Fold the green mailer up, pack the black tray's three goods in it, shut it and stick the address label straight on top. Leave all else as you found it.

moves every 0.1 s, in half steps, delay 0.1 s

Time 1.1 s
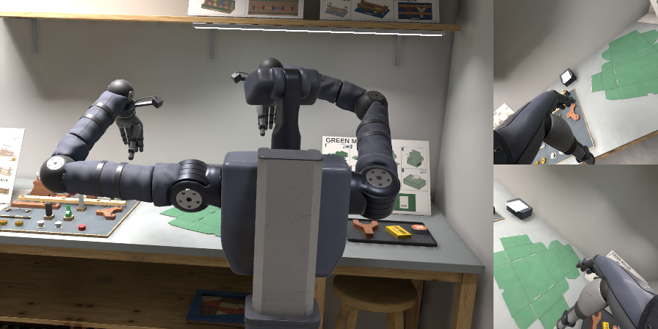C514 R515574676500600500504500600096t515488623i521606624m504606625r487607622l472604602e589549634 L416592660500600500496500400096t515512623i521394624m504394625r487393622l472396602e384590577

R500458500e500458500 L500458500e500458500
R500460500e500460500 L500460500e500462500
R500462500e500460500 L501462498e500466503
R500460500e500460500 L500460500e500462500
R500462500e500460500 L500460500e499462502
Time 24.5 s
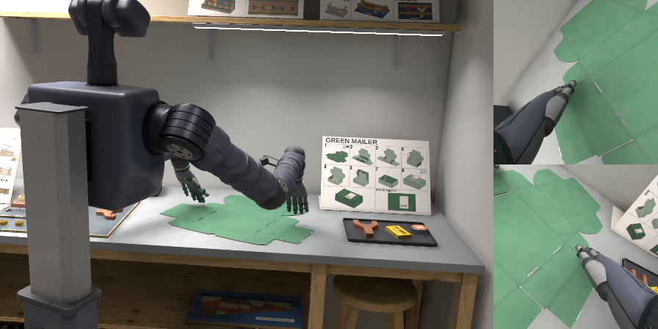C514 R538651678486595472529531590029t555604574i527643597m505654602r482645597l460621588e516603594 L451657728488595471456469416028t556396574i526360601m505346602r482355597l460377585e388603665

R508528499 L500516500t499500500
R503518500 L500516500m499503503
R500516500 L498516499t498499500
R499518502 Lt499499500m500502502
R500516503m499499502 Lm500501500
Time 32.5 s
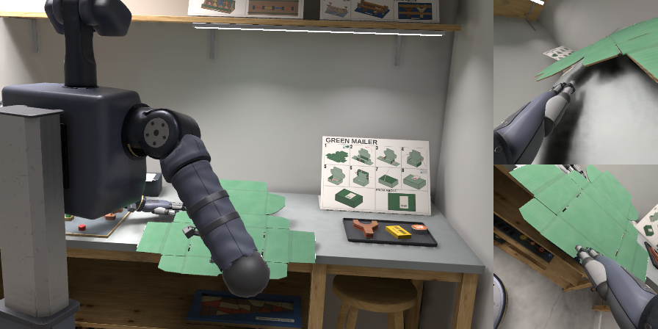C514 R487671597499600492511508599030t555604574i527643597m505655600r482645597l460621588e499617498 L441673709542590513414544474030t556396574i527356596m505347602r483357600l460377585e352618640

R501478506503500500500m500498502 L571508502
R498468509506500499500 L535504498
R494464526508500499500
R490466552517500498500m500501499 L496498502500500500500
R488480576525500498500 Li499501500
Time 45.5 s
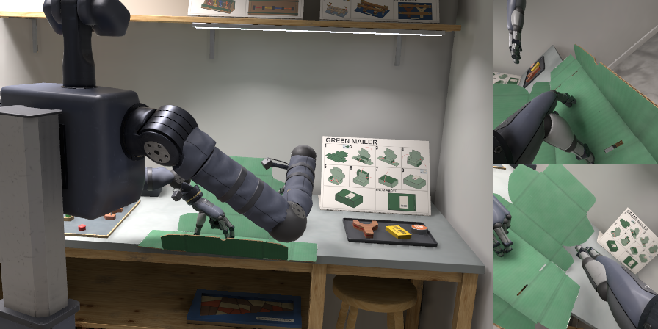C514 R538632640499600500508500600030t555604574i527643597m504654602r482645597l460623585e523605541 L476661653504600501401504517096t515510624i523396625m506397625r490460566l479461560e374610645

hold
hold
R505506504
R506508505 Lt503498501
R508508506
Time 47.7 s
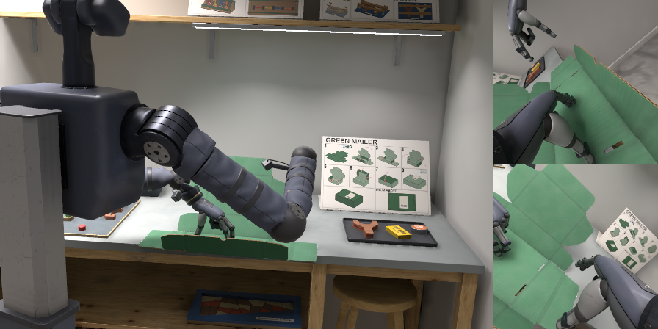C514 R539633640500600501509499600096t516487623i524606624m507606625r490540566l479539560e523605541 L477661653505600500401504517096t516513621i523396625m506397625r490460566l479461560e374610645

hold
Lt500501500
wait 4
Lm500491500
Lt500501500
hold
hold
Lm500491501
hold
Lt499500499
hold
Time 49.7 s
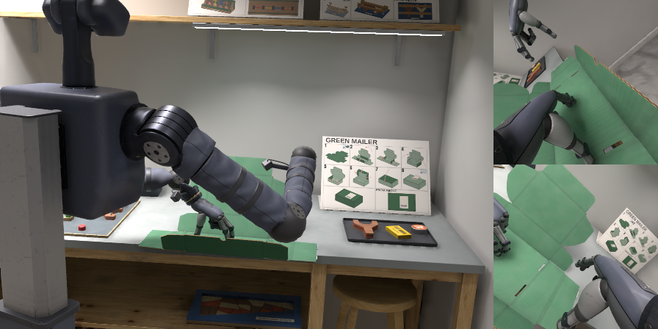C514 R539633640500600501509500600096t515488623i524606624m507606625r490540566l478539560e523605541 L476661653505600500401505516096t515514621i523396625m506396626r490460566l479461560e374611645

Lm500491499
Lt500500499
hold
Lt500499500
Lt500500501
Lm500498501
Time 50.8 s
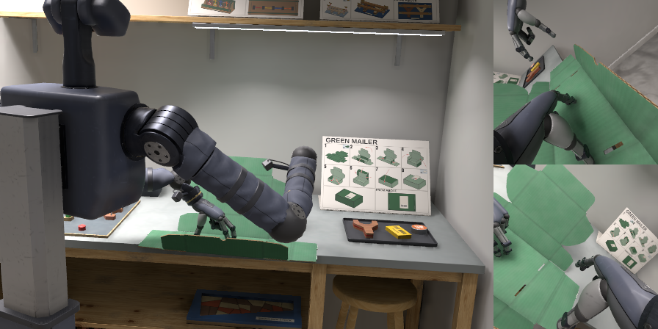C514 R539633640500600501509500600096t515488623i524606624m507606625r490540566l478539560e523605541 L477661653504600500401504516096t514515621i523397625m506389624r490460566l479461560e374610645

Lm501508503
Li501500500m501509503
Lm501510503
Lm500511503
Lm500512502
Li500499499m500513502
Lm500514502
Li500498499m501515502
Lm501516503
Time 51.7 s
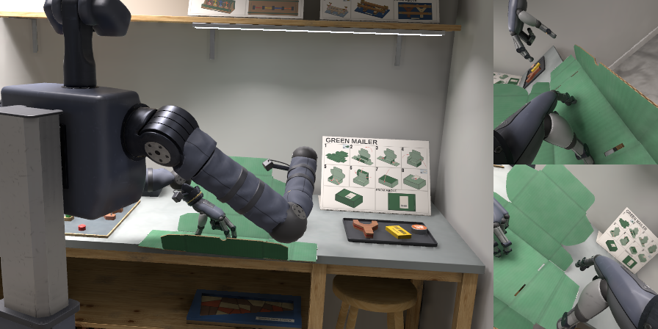C514 R539633640500600500509500600096t515488623i524606624m507606625r490540566l478539560e523605541 L477661653505600500401505516096t514516620i524397625m506391624r490460566l479461560e374611645

Li500499500m501516503
Li500500501m501517503
Lm501518503
Lm501519503
Li500501500m500520503
Lm500520503
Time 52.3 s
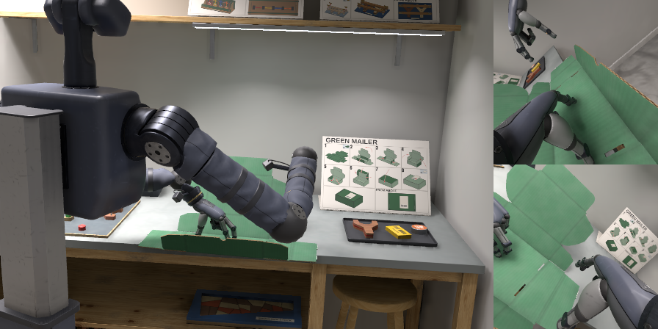C514 R539633640500600500509500600096t515488623i524606624m507606625r490540566l478539560e523605541 L478661653505600500401505516096t514516620i524397625m506392624r490460566l479461560e374611645

Lm500521503
Lm501521503
Li500497499m501522503
Li500496499
Lm501522502
Li500496499m501523502
R501502506t500506502i500495501m500497500 Li500499500
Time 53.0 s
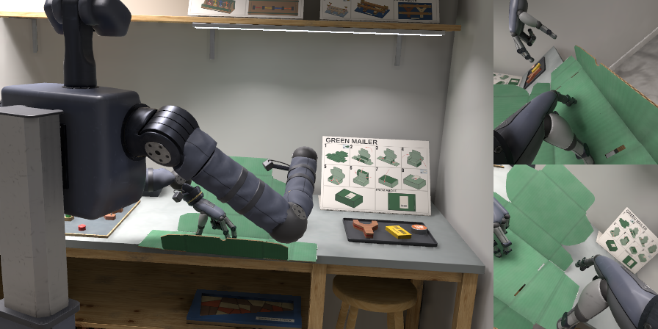C514 R539633640499600500509500600096t515488623i524606624m507606625r490540566l478539560e523605541 L478661653505600500402505516096t514516620i524397625m506393625r490460566l479461560e374611645

R507514535i500494501m500495500 Lm501524501
R515526575t500508501i500493501m500493500 Li500501500
R522534599i500494500m500490500 Lm500523501
R523536603t500506500i500494500m500493500
R515542588i500495500m500495500
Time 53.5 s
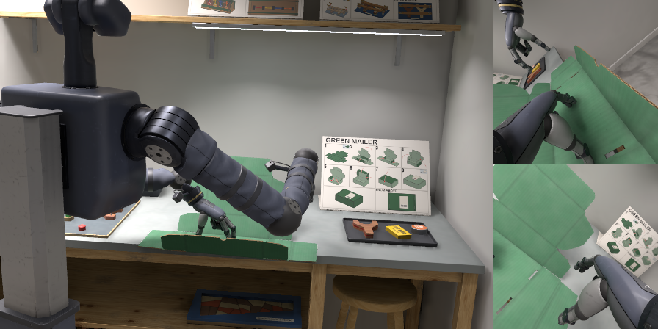C514 R542637653499600500509500600087t515496625i524598625m506599625r490540566l478539560e520605555 L478661653505600500402505517096t514516620i524397625m507398625r490460566l479461560e374611645

R506550568t500505500i500494500m500495500 Lm500518502
R497562541t500504500m500495500 Lm500517502
R487570518t500502500i500499500m500499500 Lm500516502
R481554489t500506500i500496500m500497500r500500499 Lm500515502
R480524465t500501500i500499500m500499500r499500500 Lt501498501
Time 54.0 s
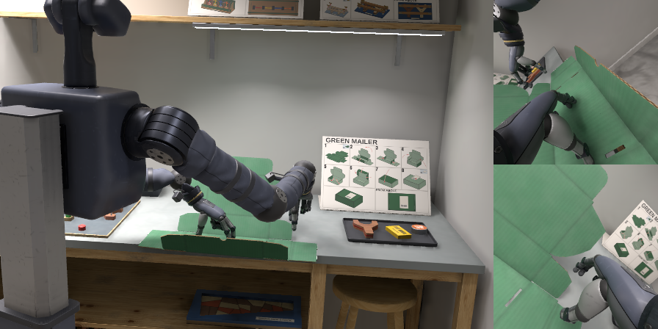C514 R542651668499600500508500600073t515502625i524590625m506591625r490540566l478539560e513604570 L478661653505600500402505517096t514515620i524397625m507400625r490460566l479461560e374611645

R479496451t500505500i500497500m500497500 Lm499514503
R471482442t500499500i500501500m500501500 Lm499513503
R457482446i501500500m500501500 Lm499512503
R443486455m500501500r501500500
R435494475 Lm500510502
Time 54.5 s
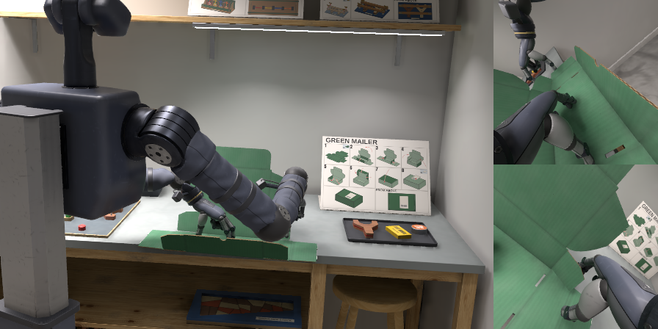C514 R534651655500600501509499600070t515505625i523590625m506590625r489540566l478539560e515611554 L478661653506600500402505517096t515515620i524397625m506400626r490460566l479461560e374611645

R428504492i501499501
R429514511 Lm500509502
R437524523 Lm500508502
R451528534 Lm500507502
R466532534
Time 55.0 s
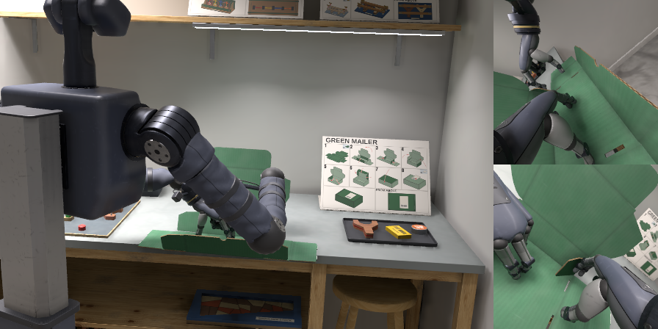C514 R517652653500600501509499600070t515504625i524589626m506590625r490540566l478539560e511616550 L477661653506600500402505517096t515514621i524397625m506399626r490460566l479461560e374611645

R495502509 Lm499507501
R525460476
R543434455i500501499 Lm499506502
R544430448
R541440438 Lm499505502
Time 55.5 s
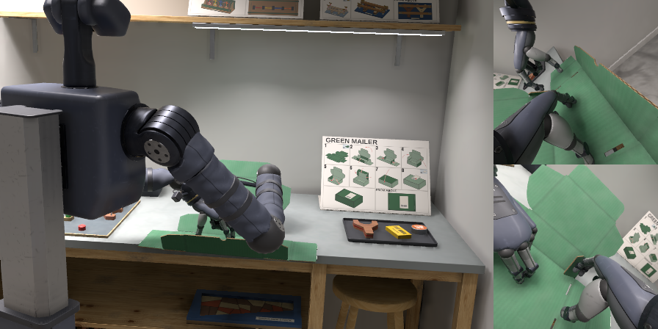C514 R517647651500600501509499600070t515504625i524589626m506590625r490540566l478539560e512615549 L477661653505600500402505517096t515514621i524397625m506399625r490460566l479461560e374611645

R538456430
R532478418499504502500 Lm500505502
R526498407499506502500 Lm500504502
R521510400499506502500
R519512399500506500500e499474389 Lm499503502
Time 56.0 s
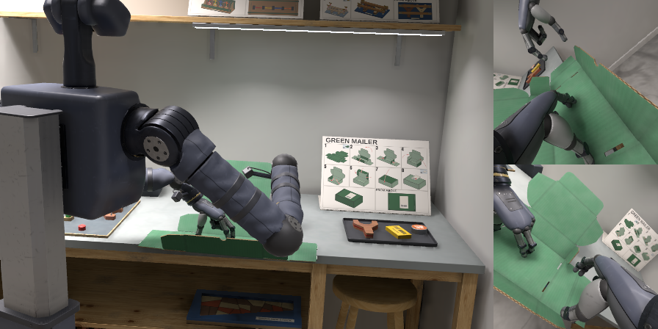C514 R526637630500600501511499599071t515504625i524590625m506590625r490540566l478539560e520609529 L477661653505600500402505517096t515514621i524397625m506398625r490460566l479461560e374611645

R518514400498506499500
R516518406497506500500
R512532427499504502500 Lm499502502
R507548454499502502500
R503560484
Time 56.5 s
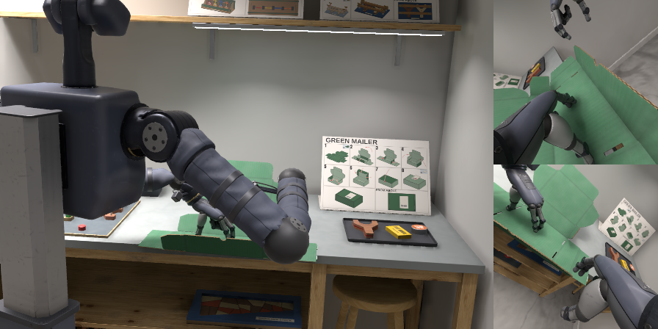C514 R529641604500600501516499599071t515504625i524590625m506590625r490540566l478539559e518601501 L477661653505600500402505517096t515513621i524397625m506398625r490460566l479461560e374610645

R498562509 Lm500501502
R497542534
R501514555
R496498570
R487494575 Lm500501502
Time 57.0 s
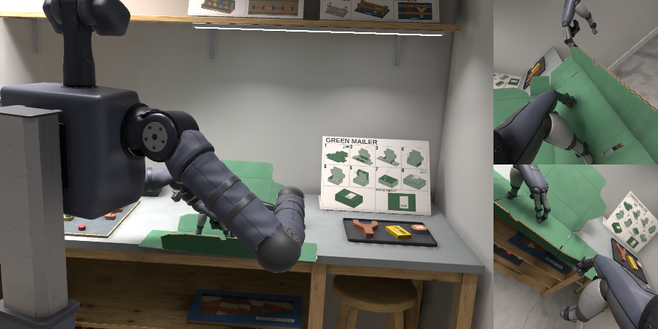C514 R529652607500600501517499599070t515504625i524590625m506590625r490540566l478539559e515606505 L477661653505600500402505517096t515513621i524397625m506397625r490460566l479461560e374610645

R471498569 Lm500500502
R456502562
R443506543i500501501
R434512526 Lm499499502
R438518506
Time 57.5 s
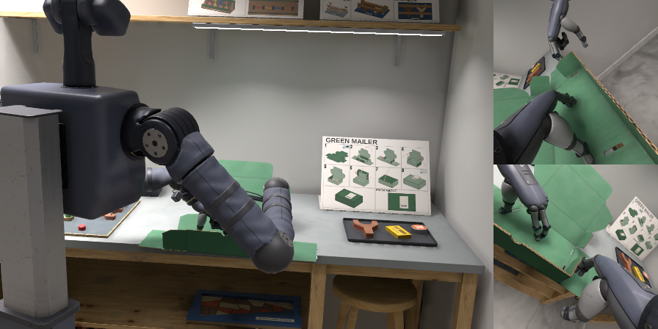C514 R519651623500600500517500599071t515504625i524589625m506590625r490540566l478539559e513615521 L477661653505600500402505517096t515513621i524397625m507397625r490460566l479461560e374610645

R450522492500500500500
R460522482
R469520482 Lm499499502
R499496502i501499499
R532466530
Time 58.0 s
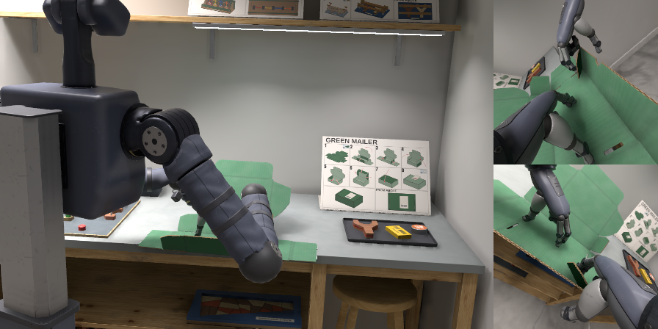C514 R506655621500600501517499599071t515504625i523591626m506590625r490540566l478539559e507619518 L477661653505600500402505517096t515513621i524397625m506397626r490460566l479461560e374610645

R558442543 Lm499498501
R563432540t500499500m500501500
R561440520507502498500i500501500e524482515
R558458496518504497500t500497500i500503500m500503500
R552492465531506494500e498480412
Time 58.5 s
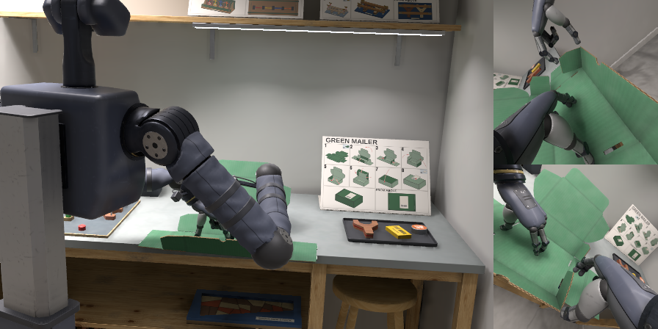C514 R518641628501600503517497598072t515503625i524590625m506590625r490540566l478539559e514615526 L477661653505600500402505517096t515513621i524397625m507397626r490460566l479461560e374611645

R549520442540508492500t500499500i500501500m500501500e476482370
R545540431550508490500t500497500i500503500m500503500
R545550428554508488500t500499500i500501500m500501500
R544558438551508488500t500497500i499503500m500503500
R540566455546506489500 Lm499497501
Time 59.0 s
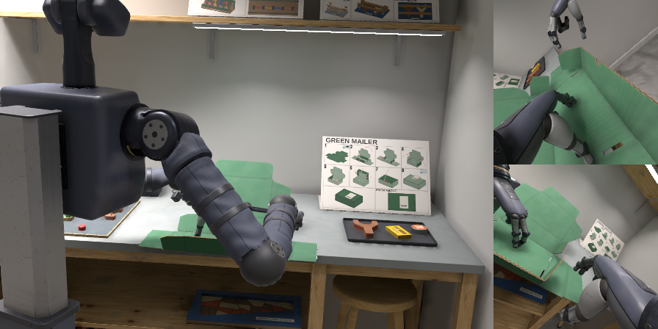C514 R530645615509591540521459589079t515500625i524594625m506594625r490540566l478539559e505611496 L477661653505600500402505517096t515513621i524397625m506397625r490460566l479461560e374611645

R540574468543506489500i500502500
R540586476544506487500e517498517
R537594484547502487500e503536549
R524590496540498489500
R516582508529498493500
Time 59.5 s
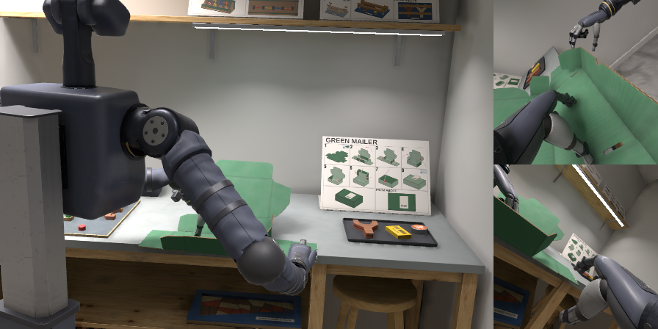C514 R540664606521565573518424562083t515498625i524596625m506596625r490540566l478539559e506609494 L477661653505600500402505517096t515513621i524397625m506396625r490460566l479461560e374611645

R512574517519500495500
R507564519512502495500
R505540512505502497500
hold
R504506501499500502500 Lm499497500
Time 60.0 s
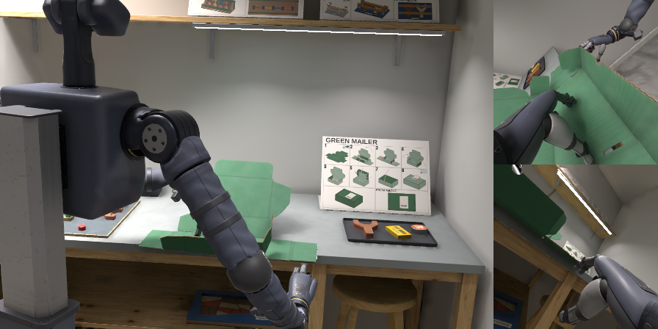C514 R542680610523549584513413547083t515498625i524596625m506596625r490540566l478539559e501622513 L477661653505600500402505517096t515513621i524397625m506396625r490460566l479461560e374611645

hold
hold
hold
Lm499497502
R502502501
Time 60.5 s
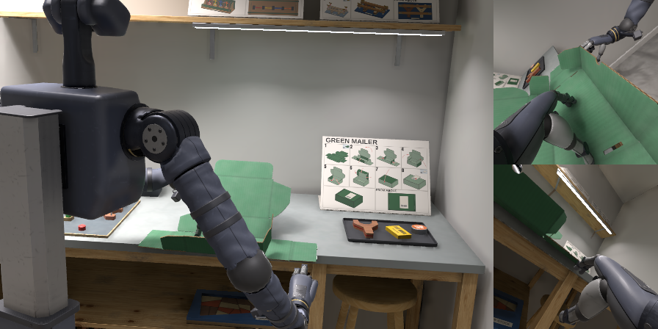C514 R542680610523549584514413548083t515498625i524596625m506596625r490540566l478539559e501622513 L477661653504600500402504517096t515513621i524397625m506396624r490460566l479461560e374610645

R503500500
hold
hold
hold
R505502528
R509500552
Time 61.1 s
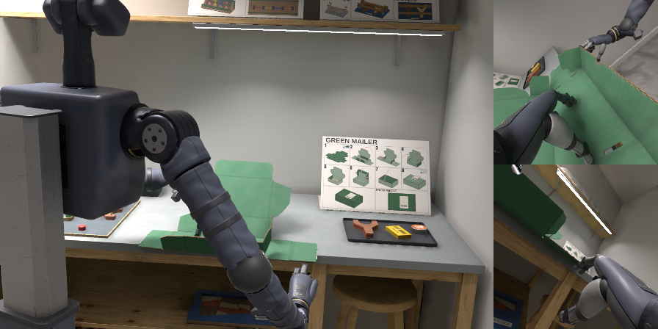C514 R542680609523550584514413548083t515498625i524596625m506596625r490540566l478539559e501622512 L477661653505600500402505517096t515513621i524397625m506396625r490460566l479461560e374611645

R507492558
R506480546
R500454528496500502500 Lm499497502
R495434512490500502500
R486426507483500504500m500501500
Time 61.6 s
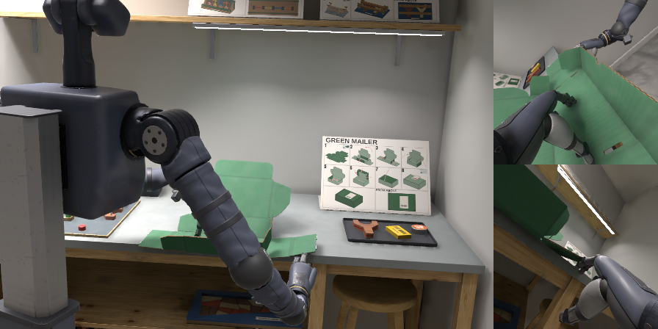C514 R543674620523550583514414548083t515498625i524596625m506595625r490540566l478539559e503622516 L477661653505600500402505517096t515513621i524397625m506396625r490460566l479461560e374611645

R481424510476500506500
R472426515472500508500
R463430519468500510500 Lm500496501
R455436520465498510500i500502500
R448440522463498510500
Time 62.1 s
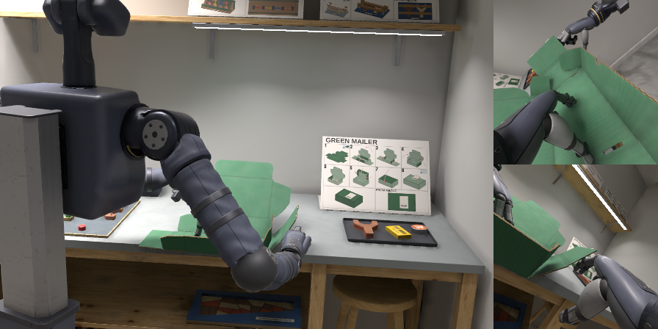C514 R536655622519569570519427566083t515498625i524595625m506596625r490540566l478539559e503616500 L477661653505600500402505517096t515513621i524397625m506397626r490460566l479461560e374611645

R445448522461498512500 Lm499496501
R442456522460500511500
R438468521460500511500
R436478520460500511500
R443490518465500510500
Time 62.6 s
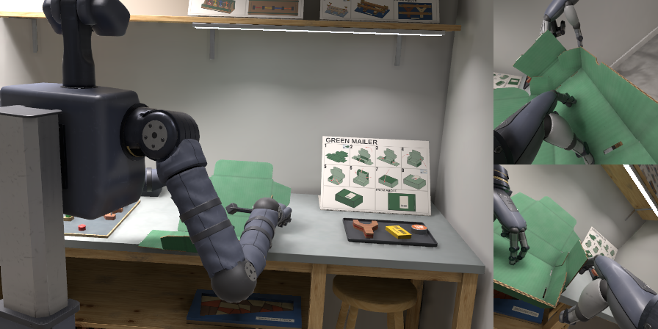C514 R520642626511590542524456586083t515498625i524596625m506596625r490540566l478539559e493625508 L477661653505600500402505517096t515513621i524397625m506396625r490460566l479461560e374611645

R452498517470500508500
R459506515475500508500i501500500
R470508511479498506500
R519506495499498502500i502500500
R574502481518498497500e511484446
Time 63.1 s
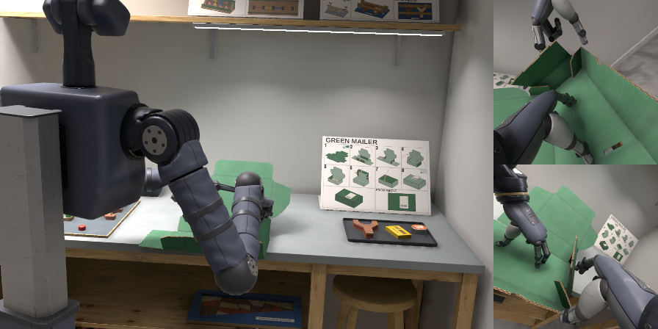C514 R508640628505598518527481594084t515498625i522597625m506596625r490540566l478539559e495628523 L477661653505600500402505517096t515513621i524397625m506396625r490460566l479461560e374611645

R598510467526498493500t500506501i501496501m500497500e510476422
R594518459525500492500t501515501i500492501m500492500r500500498l501501498
R569516446517500496500t501527500i499486501m500486499r500500497l501500497
R538508433510500498500t501529497i499485500m500485498l501500497
R511500428503500500500t501522496i499486499m500488498r500500497l500500497 Lm499496500
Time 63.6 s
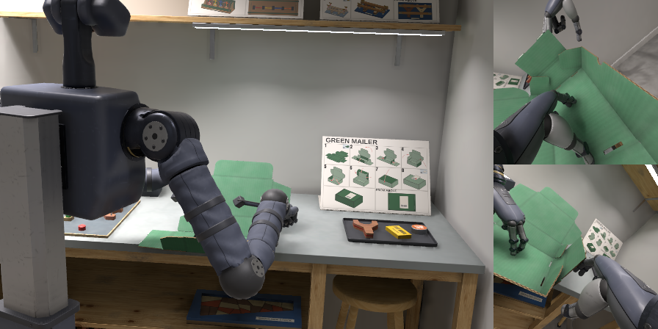C514 R527642619509593536525463589061t516512626i523589626m506588625r491540564l479539558e498621504 L477661653505600500402505517096t515513621i524397625m506396625r490460566l479461560e374611645

R490496431497498500500t499484499i501505499m500505501r500500502l500500502
R464486462494494501500t499475501i501511499m500511501r499501503l500500502
R442478501494488501500t499486501i501501499m500500501l500499502 Lm499497501
R434476536490484502500t500491500i500503500m500503500r500500502l500500502
R437480560487480503500t500497500i500501500m500501500r500500501
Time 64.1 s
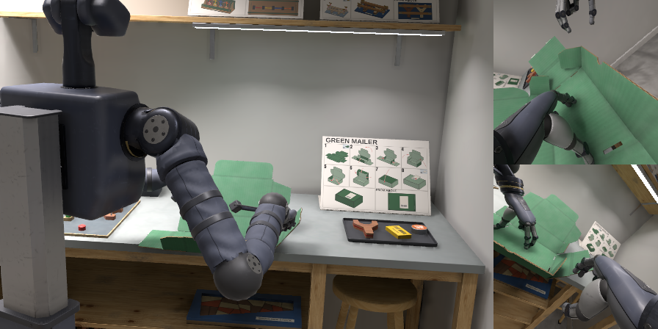C514 R521638606508593536521463591062t515509624i524586625m506586625r490540565l479539558e495614490 L477661653504600500401504517096t515513621i524397625m506396625r490460566l479461560e374611645

R455486582483478502500e557516600
R472494599477476502500e564514632
R483498611473474501500e560506649
R485500612473474501500e545498655
R486504608476476501500e526494647 Lm499497502
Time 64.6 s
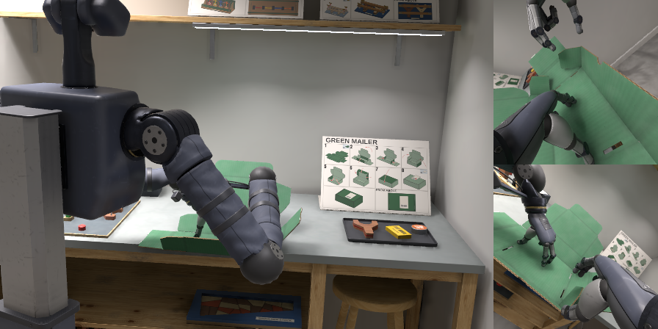C514 R508635627501598520501480598066t515507624i524587625m506587625r490540566l479539560e509618518 L477661653505600500402504517096t515513621i524397625m506396625r490460566l479461560e374610645

R486512598479478500500e509490633
R490534578484482500500
R495556556489488501500
R500582531494494501500
R503594513
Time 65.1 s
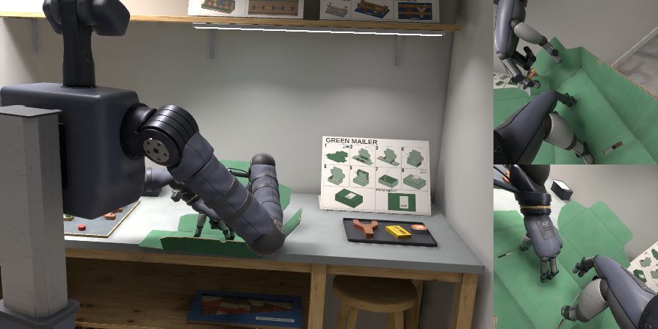C514 R504641648499600501483499599066t515507624i524587625m506587625r490540566l479539560e511616549 L477661653505600500402505517096t515513621i524397625m506396625r490460566l479461560e374611645

R503588503500500500500
R503570503 Lm499497501
R505548504
R503534503
R503526503
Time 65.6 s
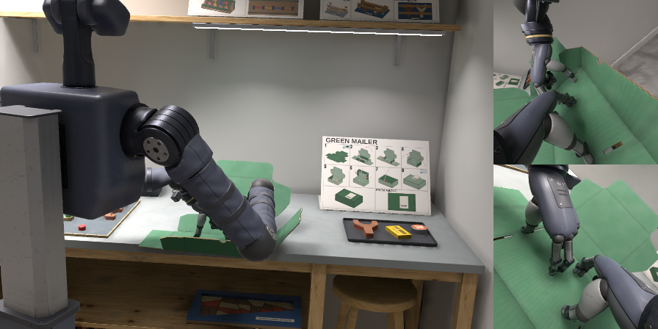C514 R504660649500600500482500598066t515507624i524587625m506587625r490540566l479539560e506620548 L477661653505600500402505517096t515513621i524397625m506396625r490460566l479461560e374611645

R503534500t500502500m500500501
R504536498 L497528503m500498501
Lt501501500m500499501
R505536497t500505501m500502501
Lm500500501
Rt500506501 L497526503t501503499i500497499m501497501
Rt500506501 L497512503t502503499
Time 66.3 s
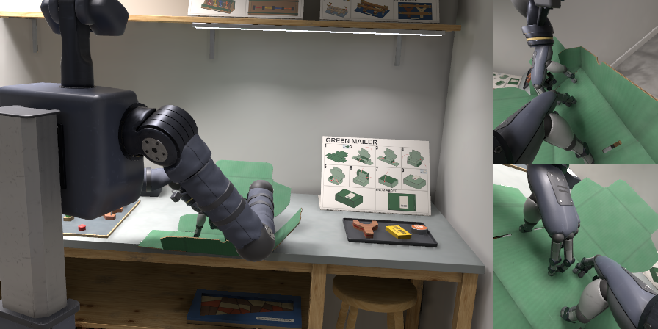C514 R504661650500600501483499598067t515504624i524587625m506586625r490540566l479539560e506620549 L476661653505600500401504517096t514513621i524397625m506395625r490460566l479461560e374610645

Rt500507501m500503502 L493494505t502501500i500500501m501500502e497486513
L488466508499496507500t501498501m501502501
Rt500509501 L479436516499488504500t499492503i500506501m500506500
Ri500500501m499505502 L458434528497472503500t499492503m500505499
Rt499506500i500498500m499501500 L441444542499456502500t499491502i500502500m500508499
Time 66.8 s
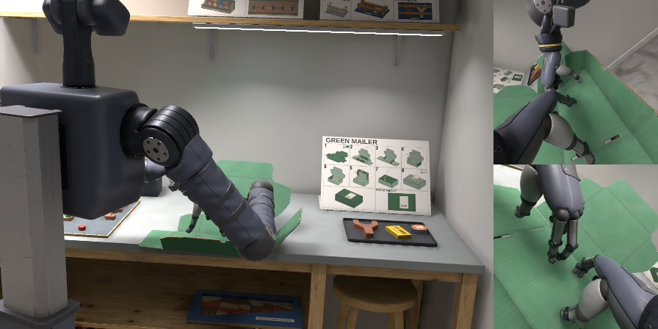C514 R504661650500600501482499598067t516504625i524587625m507585625r490540566l479539560e506620549 L471652654501600500401501510096t515511623i524400626m506396626r490460566l479461560e370608648

Rt499509500i500495500m499497500r500500498l500500498 L435456553499446502500t500495501m500503499
Rt500516499i499491499m499494499r500500497 L437464557499442502500i500501498m500504499
Rt500521499i499490500m499492499l501500497 L443476559499442502500i500503498m500505500
Rt500519500i499492500m500495500r500500497l501501497 L449486564499442502500t500497499i500504498
Rt500515500i500495500m500501500r500500497 L454498571499442502500m500506500
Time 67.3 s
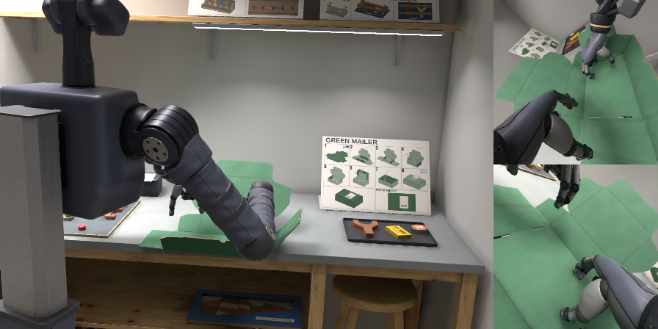C514 R504661650500600501483499598064t516504624i524586625m506579624r490540563l479539557e506620549 L454641668501600500408501460083t515503624i523407626m506405625r490460566l479461560e354607650

Rt500512500i500496500m500504501r500500497l501501498 L460508576500442503500t500492500i500504500m500505500
Rt499509500i500498500m500505501r500500497l500500498 L464518574500446503500t500495500i500505500m500505500
Rt499508500l500500498 L472526568499450502500t500495500i500505500m500505500
Rt499507501i500499501m500504501r500501499 L489542548500464500500t500495500i500504500m500504500
Rt499506501i500500501m500505501l500500501 L505558525502478501500t500490500i500505500m500505500r500500499l500500499
